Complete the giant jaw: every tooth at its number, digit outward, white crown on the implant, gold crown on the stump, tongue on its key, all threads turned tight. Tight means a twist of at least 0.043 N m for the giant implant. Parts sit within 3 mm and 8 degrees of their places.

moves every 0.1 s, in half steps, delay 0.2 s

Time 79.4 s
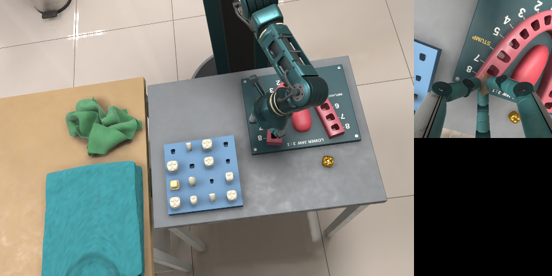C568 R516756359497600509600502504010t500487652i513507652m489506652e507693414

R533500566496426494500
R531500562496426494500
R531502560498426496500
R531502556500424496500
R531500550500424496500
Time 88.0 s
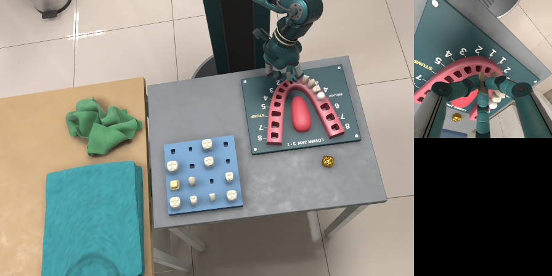C568 R530756395518598493596484524010t500487652i511506652m488507652e489700449

hold
R500500500
hold
R502504502
R502510502498502502500
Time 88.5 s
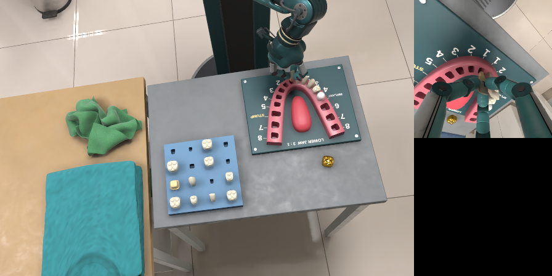C568 R532757396519598494595483525010t500487652i511506652m488507652e489700449

R500518502
R500526500
R500530500
R500528500t500506497i492495496m507496496
R500520500t500502499i497498499m502498499
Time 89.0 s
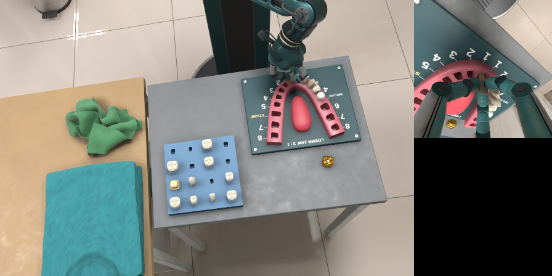C568 R532762397518598493596484524010t500487652i511506652m488507652e489700449

R500512500t500499500i501500500m499500500
Rt500499500m499501500
Rt500498500i501501499m498501500
Rt500497500i502501499m498501500
Rt500496501m498501500
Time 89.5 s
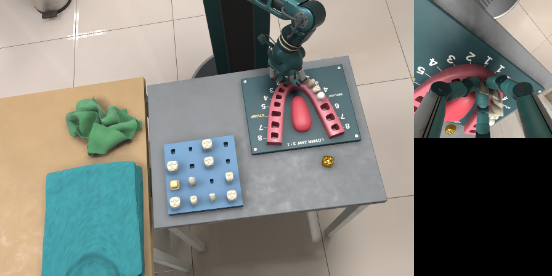C568 R532765397518598493596484524013t500486652i513507653m487508652e489700449

R500500500t500495501
R500486500m500500499
R500470498t500493502i503502501m499501500
R494466496500502500500t500491501i508505501m493504501
R486470490500506500500t500492500i509505500m491505501
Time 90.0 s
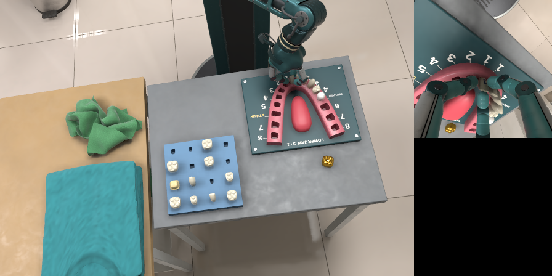C568 R532763397518598493596484524018t500482652i515508652m485509651e489700449

R466480476500514500500i507504500
R445488461502520500500
R423490445504530500500t500499500
R409488431504536500500
R401488427502538500500
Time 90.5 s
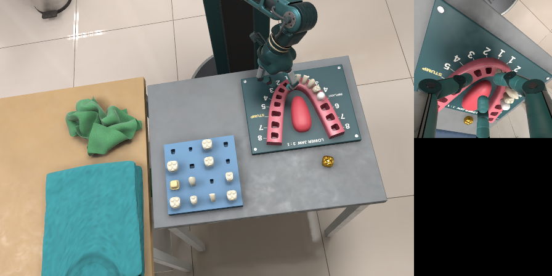C568 R523757390518598492598483512038t500473652i524514652m476514652e489700449

R397488425502540500500
R397486425504540500500
R397486425502540500500
R397486425502540500500
R397486425502540500500
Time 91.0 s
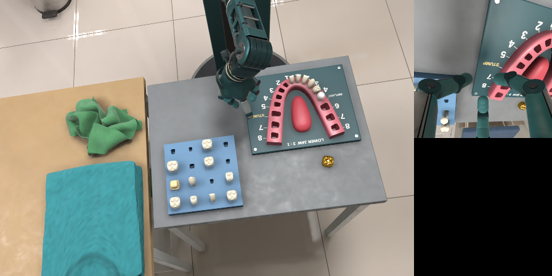C568 R495753370517598490595481475038t500472652i524514652m476514652e493700438

R397486425502540500500
R395486425502540498500
R397486425502540498500
R399486427502540498500
R409488435502536498500
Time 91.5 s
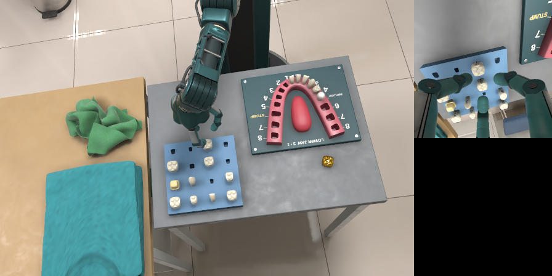C568 R467750349515598486578480441038t500472652i524514652m476514652e486694414

R423488445500530498500
R445492461500520500500
R466494476500512502500
R486496490500506502500
hold
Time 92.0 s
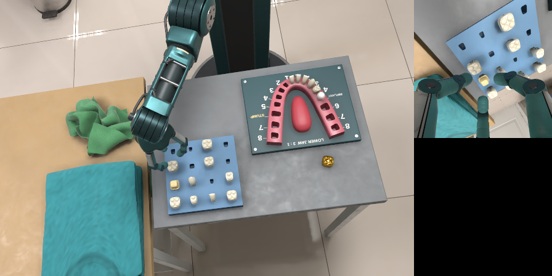C568 R446747334513598484559479422039t500472652i524514652m476514652e472679392

hold
R500502500
R500512500e500510500
R500526500e500528500
R502540500e500540500
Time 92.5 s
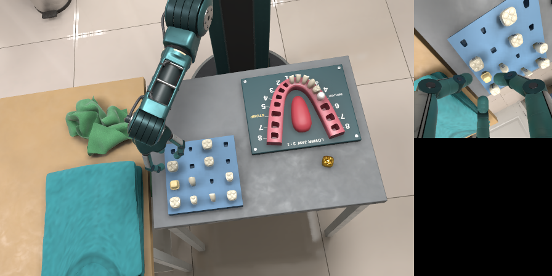C568 R445747334512598483558480421039t500472652i524514652m476514652e471676390

R500546500e500542500
R500542500e498540500
R500532500e500540502
R500516500e500526502
hold
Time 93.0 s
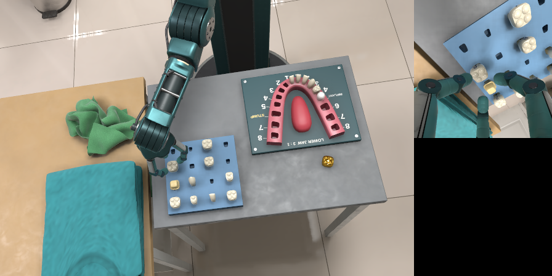C568 R445758334512598484558480421039t500472652i524514652m476514652e471686390

R500500500
hold
hold
R500506500
R500514500500502498500
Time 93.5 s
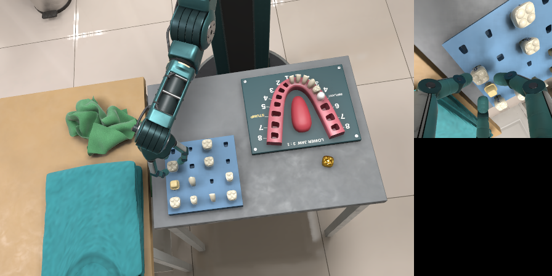C568 R445760334512598484558480421039t500472652i524514652m476514652e471689390

R500524500
R498530500t500503500i498499500m502499500
R500526500t500505500i496498500m504498500
R500518500
Rt500505500i496498500m504498500
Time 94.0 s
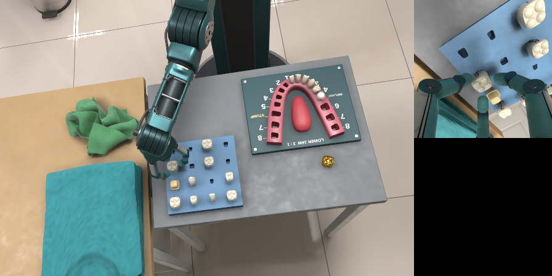C568 R445765334513598483557479420036t500474652i523513652m477513652e470688389

R500502500t500499500i496498500m504498500
Rt500501500i499499500m501499500
R500498500t500504498i495497498m505497498
R500484500498498500500t500509497i492495496m509495496
R500466500496498500500t500507497i493496496m508495496
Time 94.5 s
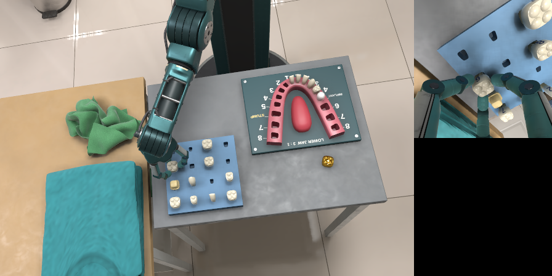C568 R445767334512598483557479420030t500476653i520512653m480512653e470687388

R498446502494500498500
R500436506490500494500i493496497m508495496
R508456512484502490500t500507497i492495496
R522484516480508488500t500508497i491494496m510494495
R550500525474518488500
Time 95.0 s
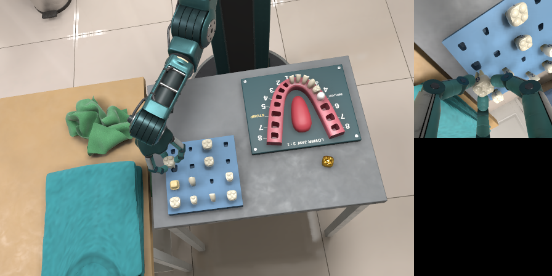C568 R445754334515596477557472422028t500478652i519511652m480511652e471692394

R578504537470528486500m510494495
R605506547470538486500m510494495
R623506550474544486500
R631506552480546486500
R635506550486548486500
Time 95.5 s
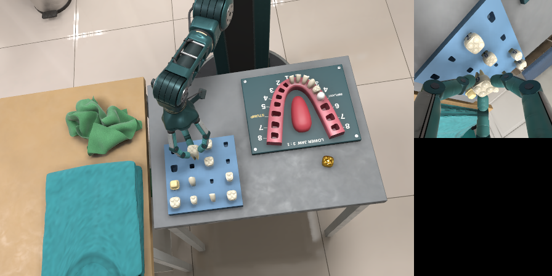C568 R465754343515585449532447421028t500478652i519511652m481511652e481707416

R635504548492548486500
R635502548498548486500
R635500546504546486500
R635498544510546486500
R633496542514544486500
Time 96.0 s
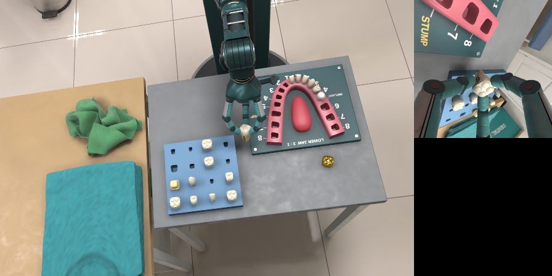C568 R501755357497579439489439421028t500478652i519511652m481511652e492713441

R631496540518542486500
R631496538524540486500
R625496536528536486500
R610496531532530488500
R594500525534526490500
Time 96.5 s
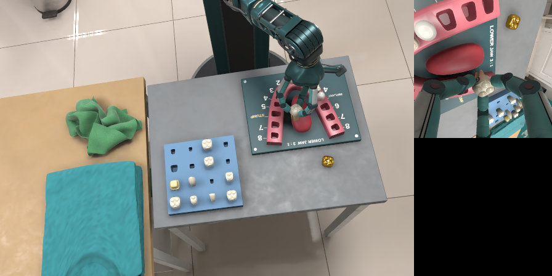C568 R536754369485589456451455425028t500478652i519511652m481511652e499712435

R564510515530516492500t500509497i491494496m510493495
R538518505524506492500i491494496m510493495
R516512500514502494500i491494496m510493495
Ri491494496m510493495
Ri491494496m510493495
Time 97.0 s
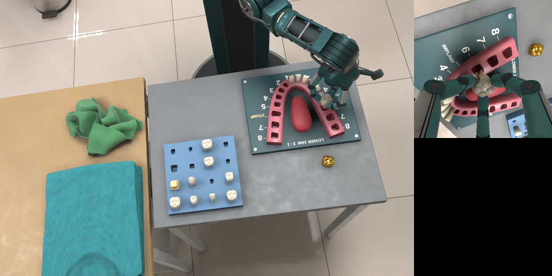C568 R554756375486598483437478426027t500478652i519511652m481511652e510708423

Ri491494496m510493495
Ri491494496m510493495
R502504500502506498500i491494496m510493495
R502510500504512498500i491494496m510493495
R500520500502510498500i492494496m510493495
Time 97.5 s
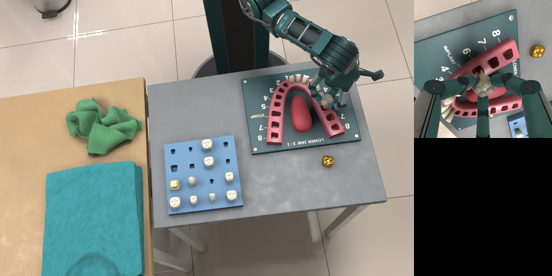C568 R554756375487598484436479426027t500478652i519511652m481511652e511708422

R500526500i492494496m510492495
R498528502i492494496m510492495
R500526500t500506497i494495497m507494496
R500520500t500502499i498498499m502498499
R500512500t500499500i501500500m499500500
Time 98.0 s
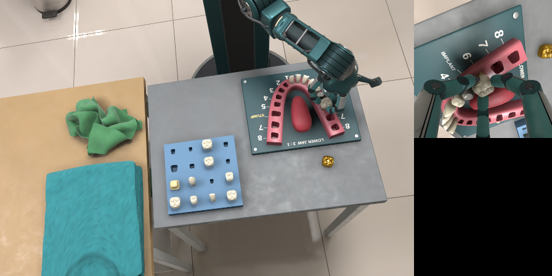C568 R554763375487598486432481429027t500478652i519511652m481511652e510708423

R500506500t500499500i501501500
Rt500498500i501501500m499501500
Rt500497501i502501500m498501500
Rt500496501i502501500m498501500
Rt500495501
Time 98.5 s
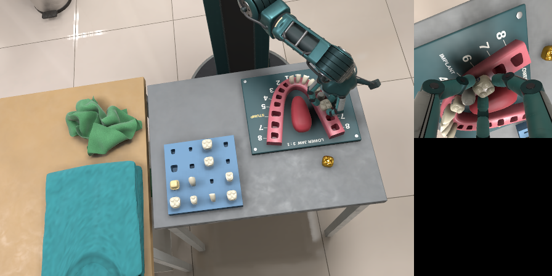C568 R555765375487598486432481429031t500478652i521512652m479512652e510708423

R500500500t500494501
R500488500
R498474500t500494502i499500500
R496468498500502500500t500499500
R490472492500508500500t500501500i501500500
